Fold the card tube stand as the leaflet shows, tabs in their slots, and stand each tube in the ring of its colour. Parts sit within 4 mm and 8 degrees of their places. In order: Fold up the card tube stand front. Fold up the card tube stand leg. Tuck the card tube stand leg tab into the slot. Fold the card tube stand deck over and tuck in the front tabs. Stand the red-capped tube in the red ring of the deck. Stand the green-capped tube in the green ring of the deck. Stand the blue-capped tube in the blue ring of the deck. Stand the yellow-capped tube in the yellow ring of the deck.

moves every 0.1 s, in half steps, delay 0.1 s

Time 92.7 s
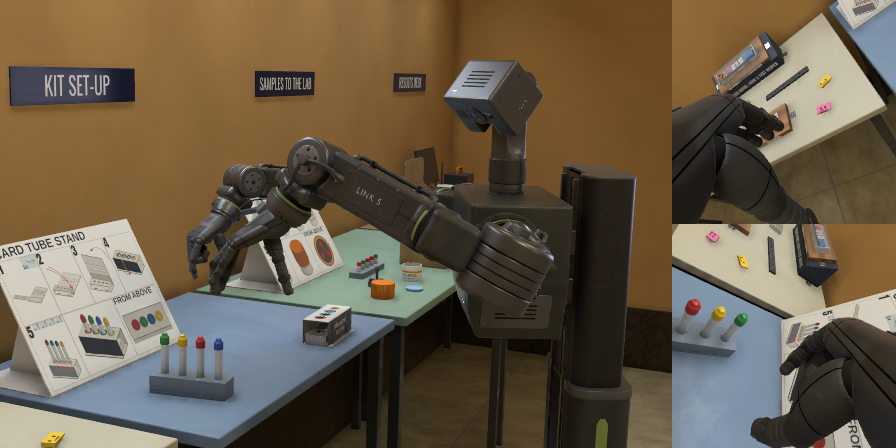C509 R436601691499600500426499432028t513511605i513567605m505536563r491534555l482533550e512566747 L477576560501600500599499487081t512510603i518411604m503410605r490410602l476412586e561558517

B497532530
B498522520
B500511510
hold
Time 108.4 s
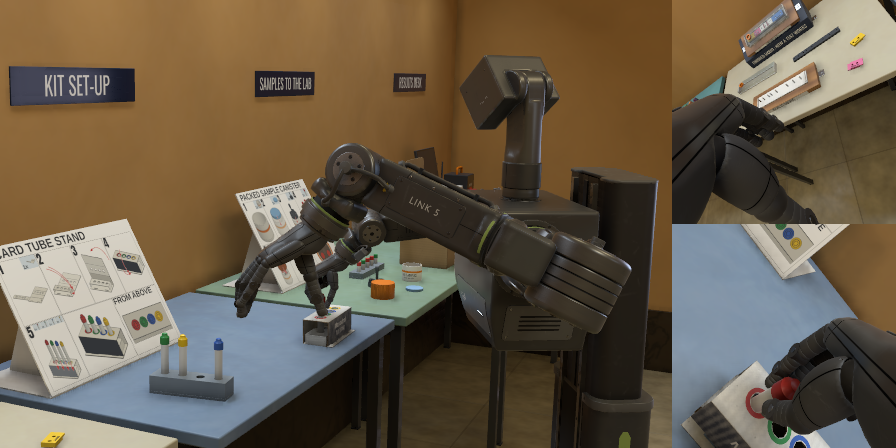C509 R494630754497600499401497512008t512527604i520547605m505548605r491536547l482535542e592576759 L485576539502600500600498495081t512510603i518411604m503410605r490410602l476412586e571558506

hold
Rt503512496i498492496m500496498
Rt502513496m500495498
Rt502514495i498491496
Rt501507498i499495499m500497499
Rt501500500i500500501m499500500
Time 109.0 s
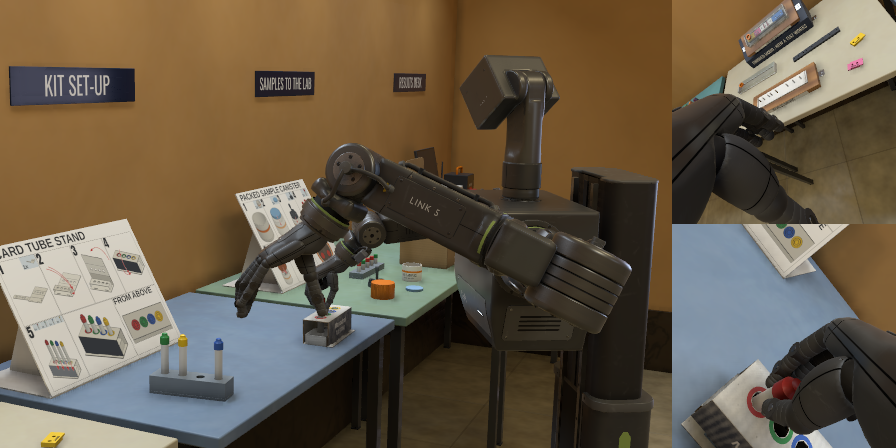C509 R494630754497600499401497512008t512527604i520547606m505548605r491536547l482535542e592576759 L485576539502600500600498495081t512510603i518411604m503410605r490410602l476412586e571558506

Rt500499500i500501500m500501500
Rt500498500i500501500m500502500
Rt500498500i500502500m500503500
Rt500497500i500503500m500503500
Rt500492500i500511499m500509500r500499503l500499503
Rt500492500i500512500m500510500
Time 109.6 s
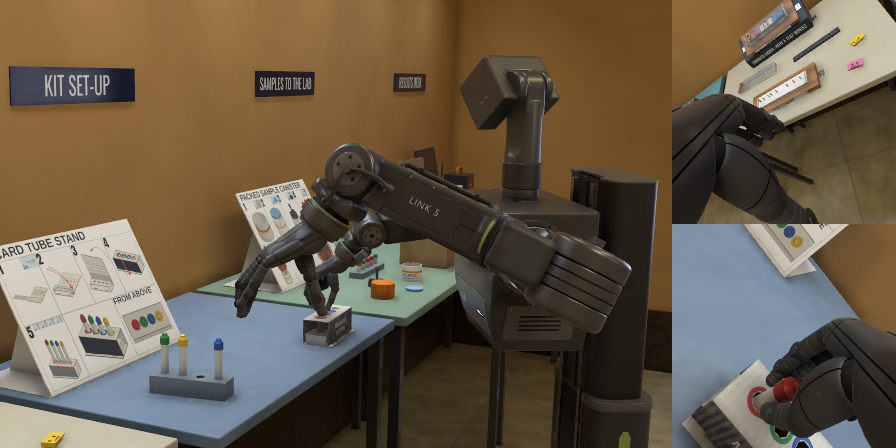C509 R494630754497600499401498512015t512523604i520550606m505552605r491536547l482535542e592576759 L485576539502600500600498495081t512510603i518411604m503410605r490410602l476412586e571558506

Rt500495500i500509500r500498505l501498505
Rm500504500r500500503l500499502
Rr500500503l501498503
Rr500500503l501499502
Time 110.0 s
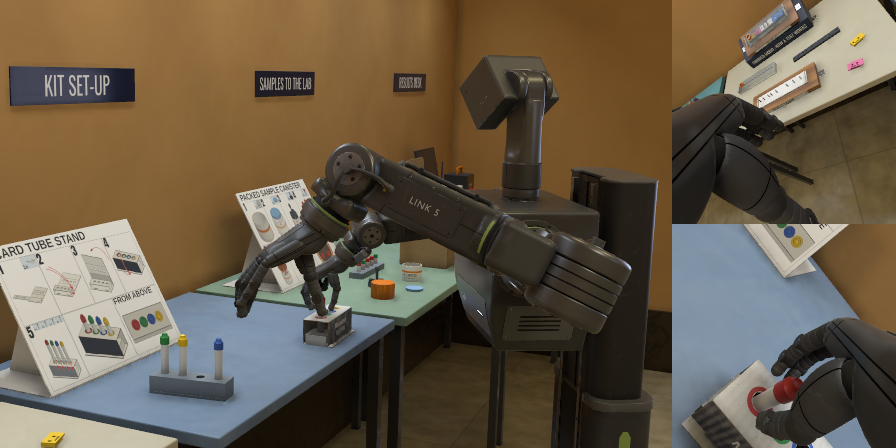C509 R494630754497600499401498512031t512517604i520561606m505561605r491535552l482533547e592576759 L485576539502600500600498495081t512510603i518411604m503410605r490410602l476412586e571558506

R503490499r500500502
R503474499r500500502l500500501
R503452499
R502430501l500500501
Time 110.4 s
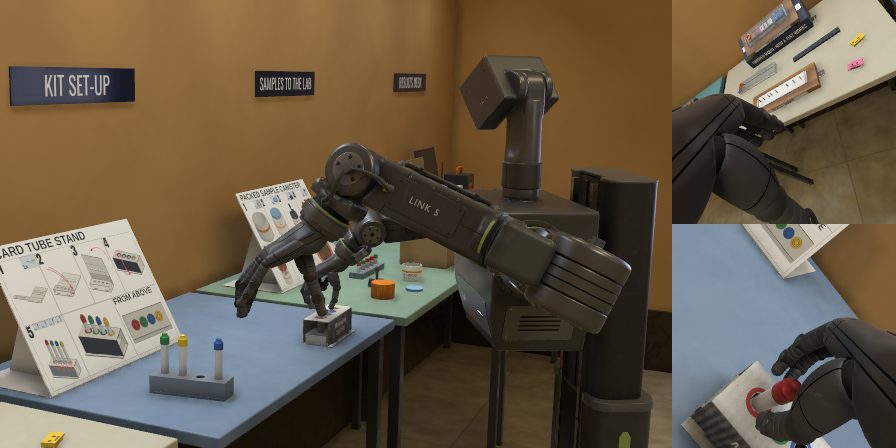C509 R494628754497600499401498512032t512517604i520561605m505562605r491535554l482532549e593575759 L485576539502600500600498495081t512510603i518411604m503410605r490410602l476412586e571558506

R488426484500494500500r500499501l500501501e491500504
R465436456500484500500
R440456426500474500500
R423476407500468500500
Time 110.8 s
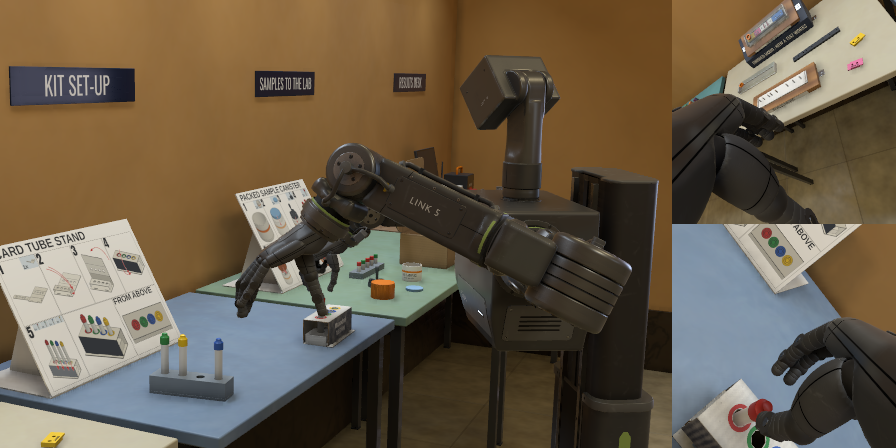C509 R491616750497600499400497507032t512517604i520561605m505562605r491534556l482533550e588575760 L486576539501600500600499495081t512510603i518411604m503410605r490410602l476412586e571558506

R415488398500466500500
R412496394500464500500
R412496394500464500500
R414498395500464500500
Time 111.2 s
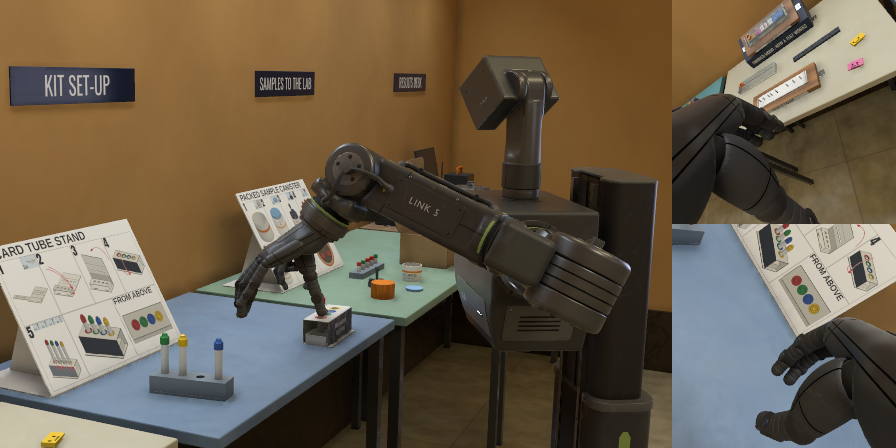C509 R477614734498600499401498487032t512517604i520561605m505562605r491534556l482533550e568572763 L485576539502600500600498495081t512510603i518411604m503410605r490410602l476412586e571558506

R415496394500464500500
R415498394502464501500
R413496393502462501500
R412496394500462500500
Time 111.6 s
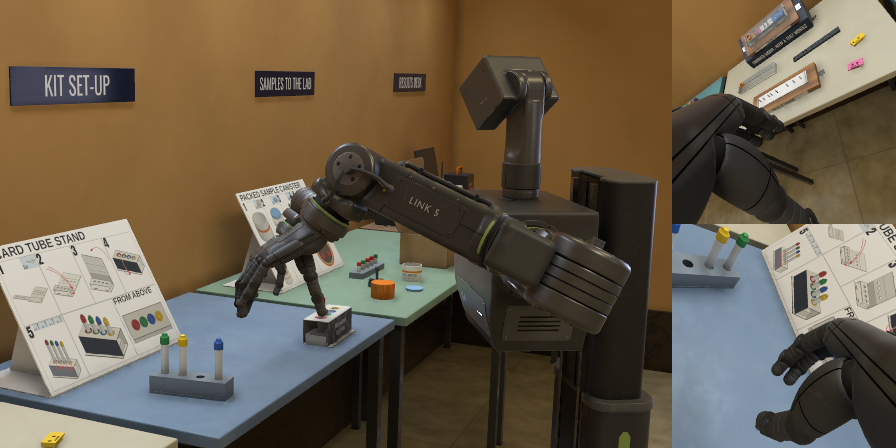C509 R462614716499600500406499467032t512517604i520561605m505562605r491534556l482533550e547570760 L485576539501600500600498495081t512510603i518411604m503410605r490410602l476412586e571558506

R412496394500464500500e378484448
R412496394499464502500e381484439
R414496395499464502500
R414496395499464502500
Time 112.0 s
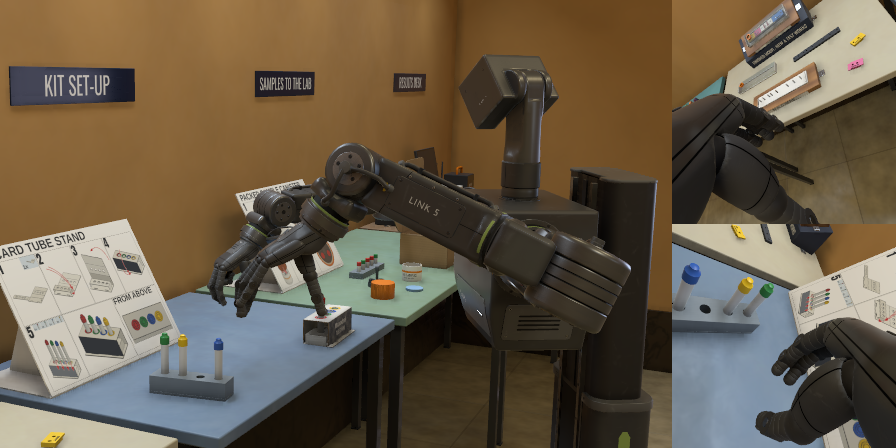C509 R447614698500600500415500447032t512517604i520561605m505562605r491534556l482533550e526568750 L485576539501600500600499495081t512510603i518411604m503410605r490410602l476412586e571558505

R418498400502466501500
R425504408502472501500
R433510419501478503500
R439514428499484502500
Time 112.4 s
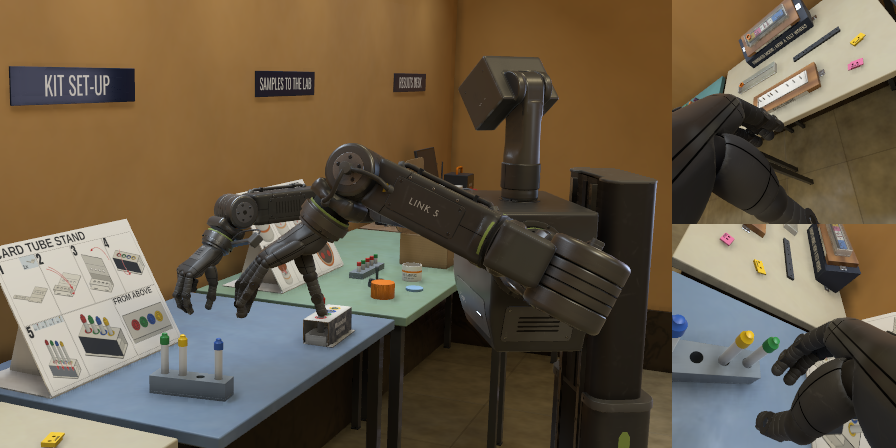C509 R433614681501600500427501432032t512517604i520561605m505562605r491534556l482533550e510568736 L485576539502600500600498495081t512510603i518411604m503410605r490410602l476412586e571558506

R447516439499490502500
R456516451499494502500
R468512466501496503500
hold
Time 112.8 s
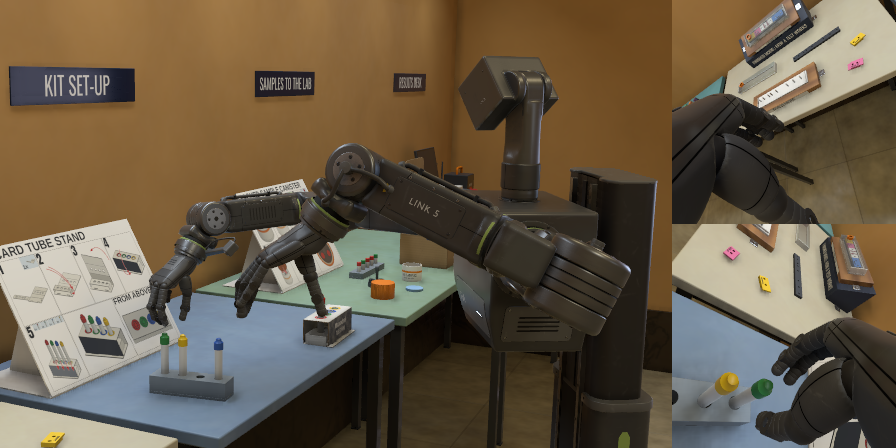C509 R424617671501600500432500427032t512517604i520561605m505562605r491534556l482533550e502570725 L485576539502600500600498495081t512510603i518411604m503410605r490410602l476412586e571558506

hold
R502500501
hold
hold
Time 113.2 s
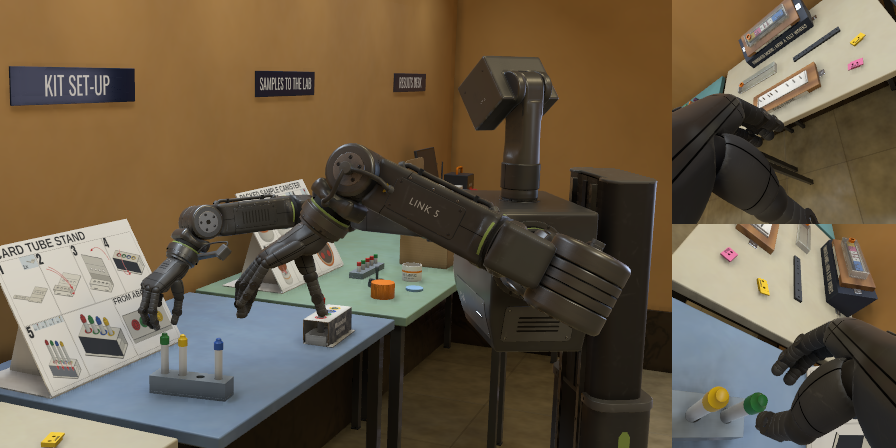C509 R422618669500600500432500427032t512517604i520561605m505562605r491534556l482533550e502571724 L485576539501600500600499495081t512510603i518411604m503410605r490410602l476412586e571558505

R502498501
hold
R502504501
R502516501498500499500e499500497
R501532503e498510495
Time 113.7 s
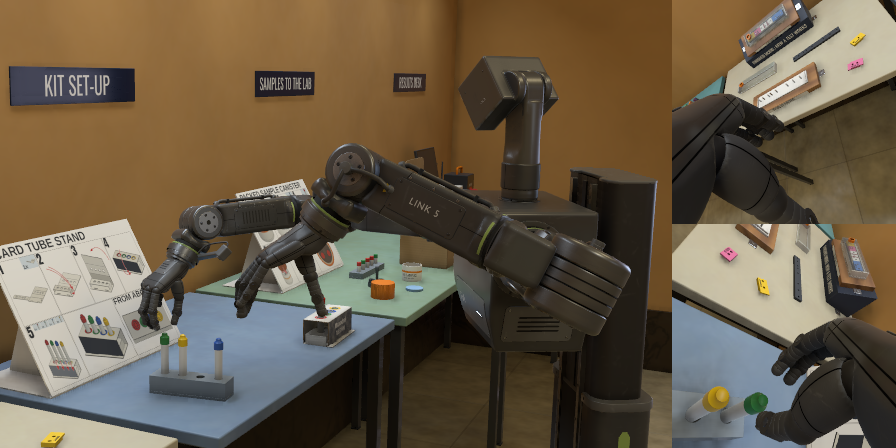C509 R422619669500600500432500427032t512517604i520561605m505562605r491534556l482533550e502571724 L485576539502600500600498495081t512510603i518411604m503410605r490410602l476412586e571558505

R501544503
R502550501
R502546501
R504534502
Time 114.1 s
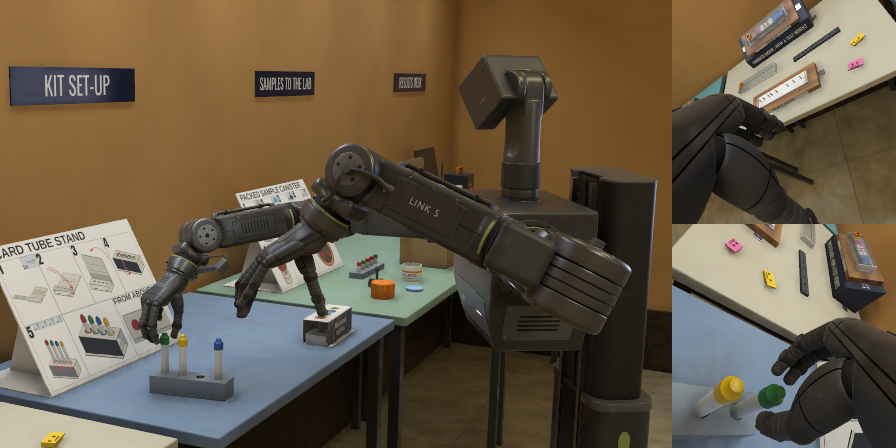C509 R422626669500600499432500427032t512517604i520561605m505562605r491534556l482533550e501574723 L485576539502600500600498495081t512510603i518411604m503410605r490410602l476412586e571558505

R504518502
hold
R502500501
Rt500505500i500494500m500495500
hold
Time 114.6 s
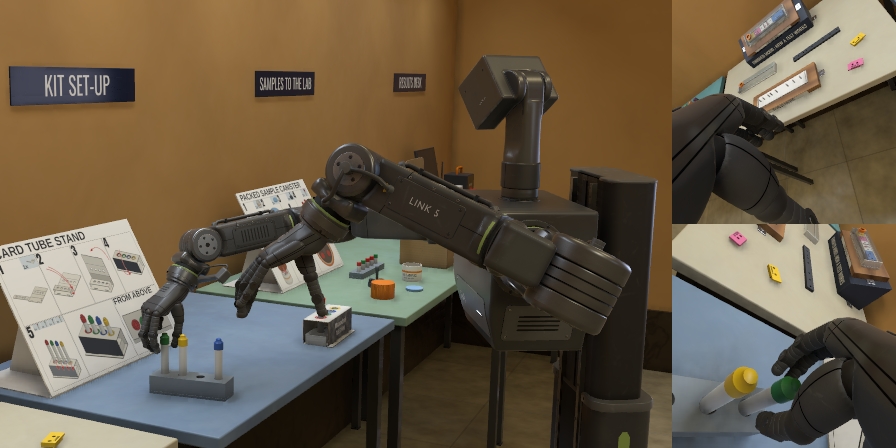C509 R422629669500600500432500427031t512517604i520561606m505561605r491534556l482533550e501575723 L485576539502600500600498495081t512510603i518411604m503410605r490410602l476412586e571558505

Rt500505500i500494500m500495500
Rt500504500i500494500m500495500
Rt500504500i500494500m500495500
Rt500504500i500494500m500495500
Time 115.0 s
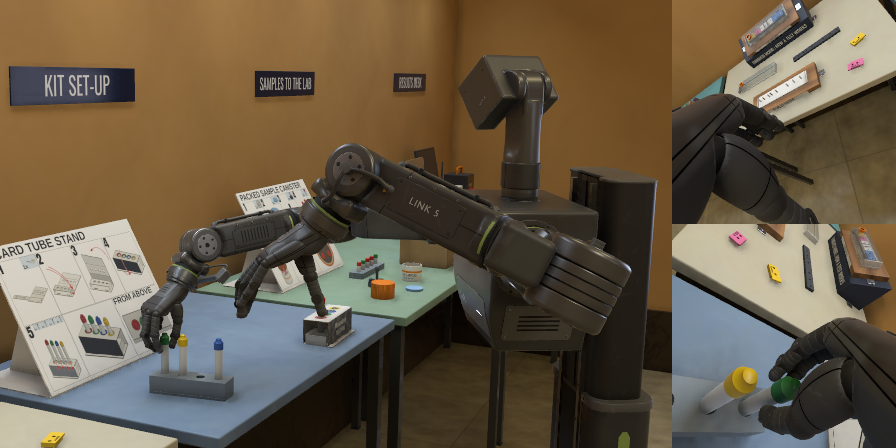C509 R422629669500600500432500427018t512523605i520553606m505554605r491534556l482533550e501575723 L485576539502600500600498495081t512510603i518411604m503410605r490410602l476412586e571558505

Rt500505500i500494500m500495500
Rt500505500i500494500m500495500
Rt501500500i500498499m500495500
hold
